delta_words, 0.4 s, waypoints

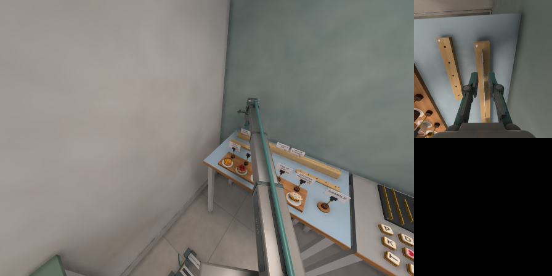R 343 669 995, 0 100 0, 62 0 78, 20. Base. Camera 795, 0 62 78, 100 0 0

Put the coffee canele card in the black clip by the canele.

R right 1 down 33 near 1 tipaway 0 B500500500
